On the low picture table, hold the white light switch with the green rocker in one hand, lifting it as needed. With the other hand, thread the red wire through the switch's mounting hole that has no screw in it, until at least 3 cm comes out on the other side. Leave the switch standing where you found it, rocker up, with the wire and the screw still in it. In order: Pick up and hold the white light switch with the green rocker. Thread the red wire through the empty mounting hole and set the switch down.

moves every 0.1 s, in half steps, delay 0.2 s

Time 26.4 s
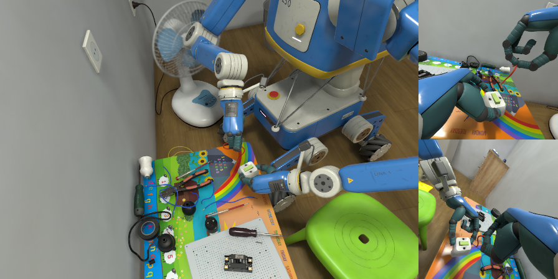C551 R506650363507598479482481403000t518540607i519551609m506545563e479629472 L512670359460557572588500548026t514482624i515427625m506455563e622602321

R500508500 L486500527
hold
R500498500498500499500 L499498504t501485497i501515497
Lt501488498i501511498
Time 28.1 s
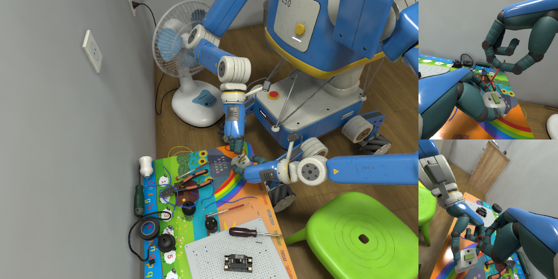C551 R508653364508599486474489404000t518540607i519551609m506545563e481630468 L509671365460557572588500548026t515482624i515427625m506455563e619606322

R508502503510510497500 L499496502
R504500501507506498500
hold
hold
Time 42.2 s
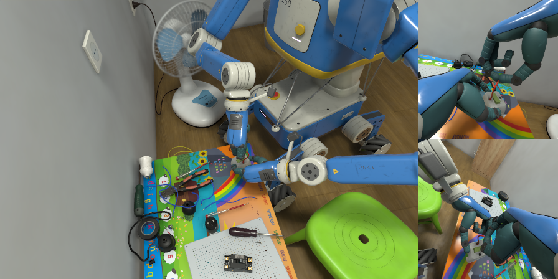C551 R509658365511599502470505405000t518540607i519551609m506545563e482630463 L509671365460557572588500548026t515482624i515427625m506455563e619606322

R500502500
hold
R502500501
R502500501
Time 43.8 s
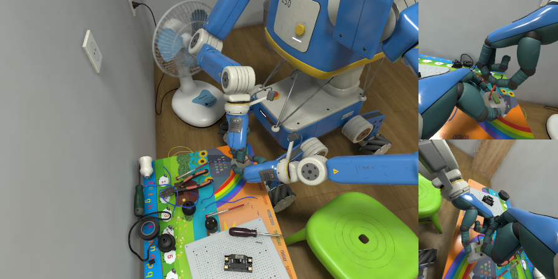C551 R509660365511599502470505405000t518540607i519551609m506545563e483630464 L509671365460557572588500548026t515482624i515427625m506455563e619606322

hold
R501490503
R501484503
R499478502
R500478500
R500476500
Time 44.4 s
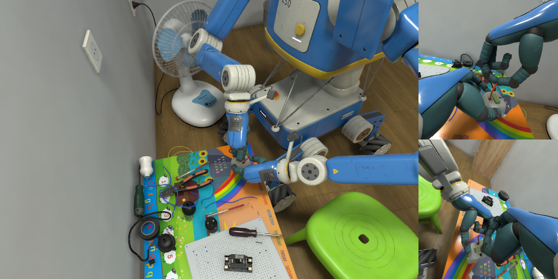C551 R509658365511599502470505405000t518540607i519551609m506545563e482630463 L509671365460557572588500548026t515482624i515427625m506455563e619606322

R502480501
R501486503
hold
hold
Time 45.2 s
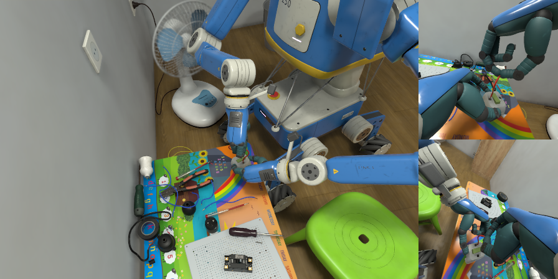C551 R509655365511599502470505405000t518540607i519551609m506545563e482629462 L509671365460557572588500548026t515482624i515427625m506455563e619606322

hold
hold
hold
hold
hold
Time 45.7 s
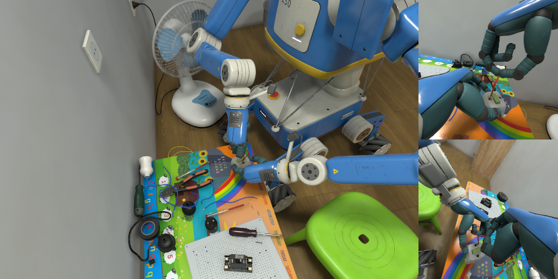C551 R509655365511599502470505405000t518540607i519551609m506545563e482629462 L509671365460557572588500548026t515482624i515427625m506455563e619606322

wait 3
R499500502
R501504503
R501508503
R501508503
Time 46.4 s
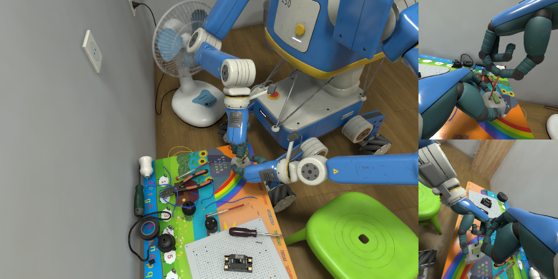C551 R509655365511599502470505405000t518540607i519551609m506545563e482629463 L509671365460557572588500548026t515482624i515427625m506455563e619606322

R501508503
R501510503
R502508501 Lt500488498
R500506500
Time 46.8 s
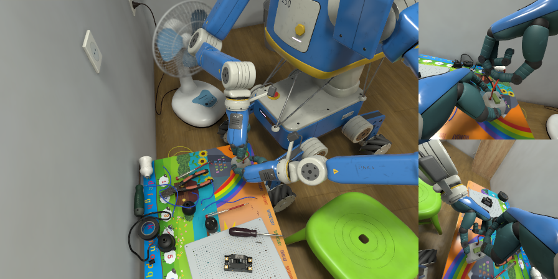C551 R510657365511599502470505405000t518540607i519551609m506545563e483630463 L509671365460557572588500548026t515482624i515427625m506455563e619606322

hold
R501502503
hold
R501500503
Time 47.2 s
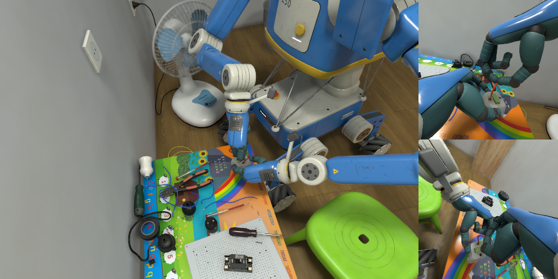C551 R510659365511599502470505405000t518540607i519551609m506545563e483630464 L509671365460557572588500548026t514482624i515427625m506455563e619606322

R500500500
R500502500
R500502500
R499502502
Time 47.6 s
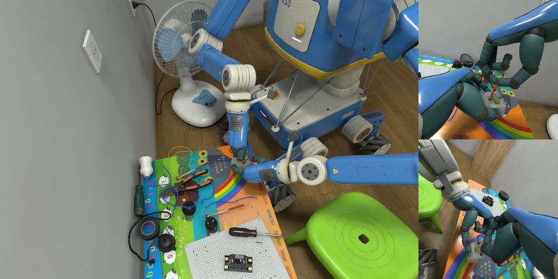C551 R510659365511599502470505405000t518540607i519551609m506545563e483630464 L509671365460557572588500548026t514482624i515427625m506455563e619606322

hold
hold
hold
hold
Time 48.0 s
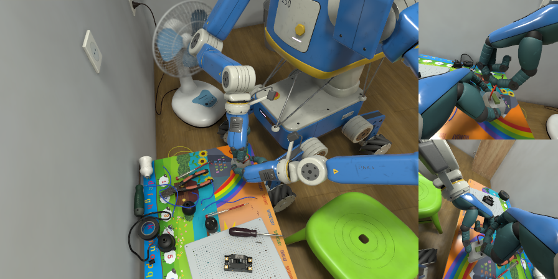C551 R510660365511599502470505405000t518540607i519551609m506545563e483630464 L509671365460557572588500548026t514482624i515427625m506455563e619606322

hold
R502494501
R502490501
R499488502498500495500
R494488504497500490500
R494492506496500488500
R494496504495500490500
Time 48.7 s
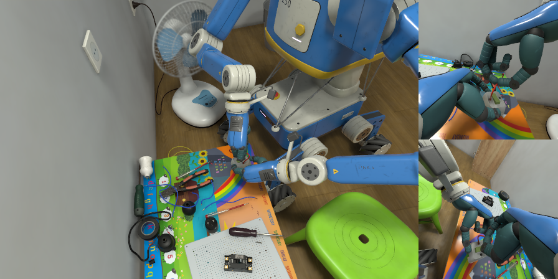C551 R510659365513599501470505405000t518540607i519551609m506545563e483631465 L509671365460557572588500548026t514482624i515427625m506455563e619606322

R497500503496500492500
R497500501
hold
R502500501 Lt502488498
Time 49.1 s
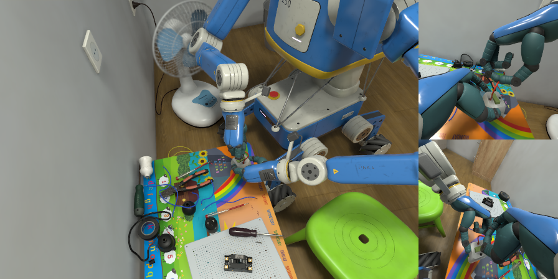C551 R509659366519598499470505405000t518540607i519551609m506545563e483631467 L509671365460557572588500548026t514482624i515427625m506455563e619606322

R502500501
hold
R499500502
R499502502
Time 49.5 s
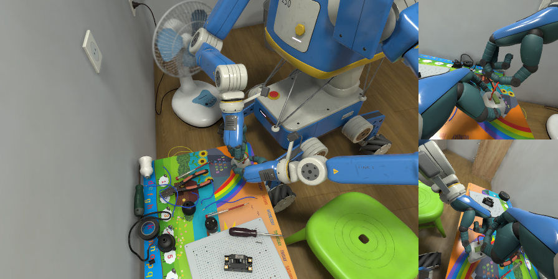C551 R509659365520598499470505405000t518540607i519551609m506545563e483631467 L509671365460557572588500548026t515482624i515427625m506455563e619606322

R499502502
R502502501
hold
hold
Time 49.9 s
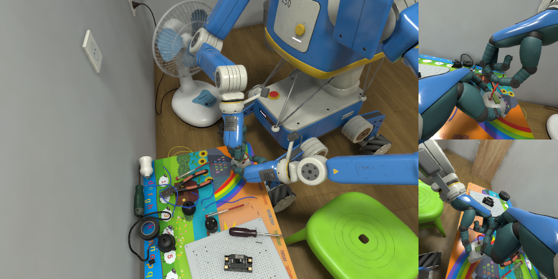C551 R509660365520598499470505405000t518540607i519551609m506545563e483632467 L509671365460557572588500548026t515482624i515427625m506455563e619606322

hold
hold
hold
R507496498503502514500
R515496495505504527500
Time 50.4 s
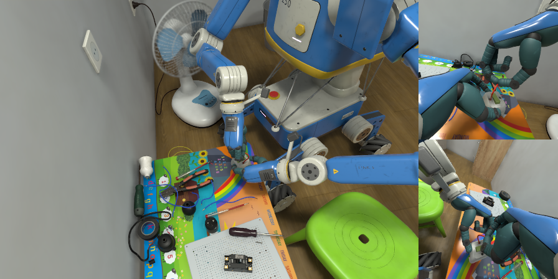C551 R509660365520598499470505405000t518540607i519551609m506545563e483632467 L509671365460557572588500548026t515482624i515427625m506455563e619606322

R520496492506504532500
R515496495504502525500
R508496503500500511500
R501498509496500499500
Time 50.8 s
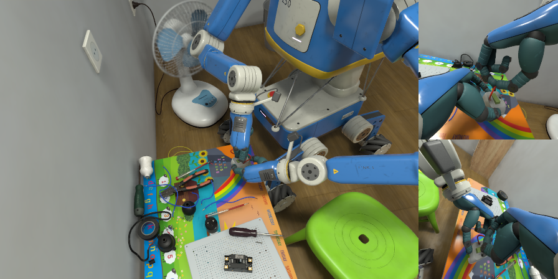C551 R511660364503600502468503405000t518540607i519551609m506545563e484630461 L509671365460557572588500548026t515482624i515427625m506455563e619606322

R495500513493500489500
R490498511493500485500
R488496510492500482500
R487498508490500481500
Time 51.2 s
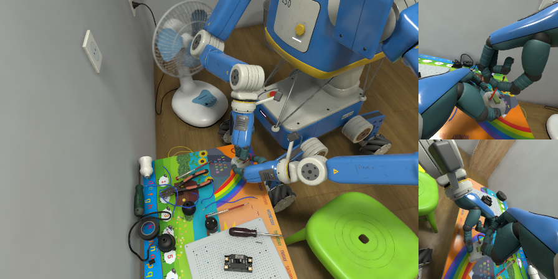C551 R511660366507600499468501405000t518540607i519551609m506545563e484632465 L509671365460557572588500548026t515482624i515427625m506455563e619606322

R486498503490500481500
R485498499492500482500
R487498495493502485500
R489498494493502489500
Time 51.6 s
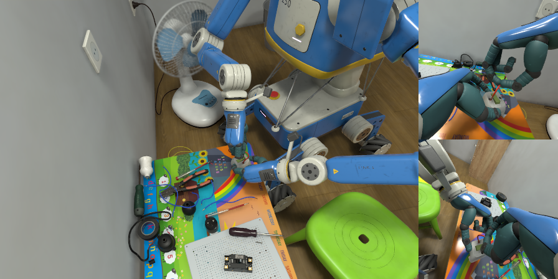C551 R508660366519598493468499405000t518540607i519551609m506545563e484633471 L509671365460557572588500548026t515482624i515427625m506455563e619606322

R493498491
R496498488496500499500
R498498487498500506500
R503496486500500511500
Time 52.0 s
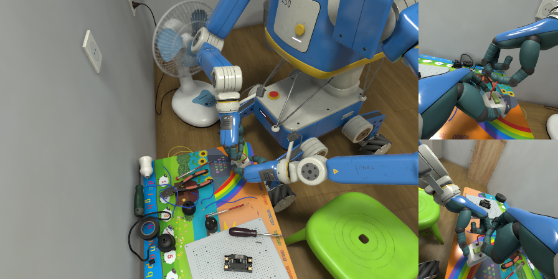C551 R507660364524597490467498406000t518540607i519551609m506545563e484633472 L509671365460557572588500548026t515482624i515427625m506455563e619606322

R509496488503500516500
R512496490506500519500
R513498492506500524500
R517498495508500524500
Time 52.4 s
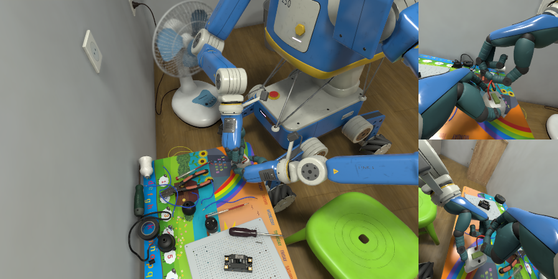C551 R508660362515598491467497406000t518540607i519551609m506545563e484633467 L509671365460557572588500548026t515482624i515427625m506455563e619606322

R517496500508500524500
R518496502507500522500
R517496506506500519500e499490478
R514496509503500514500
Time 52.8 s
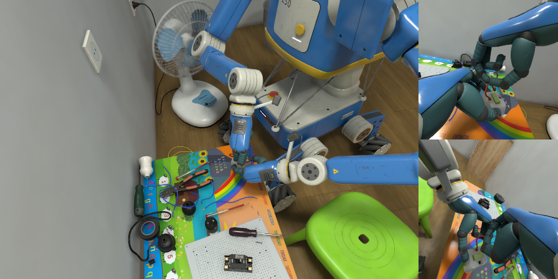C551 R510660361500600496468496405000t518540607i519551609m506545563e485631461 L509671365460557572588500548026t515482624i515427625m506455563e619606322

R510498514
R507498517
R501498520499500496500
R498498518498500489500
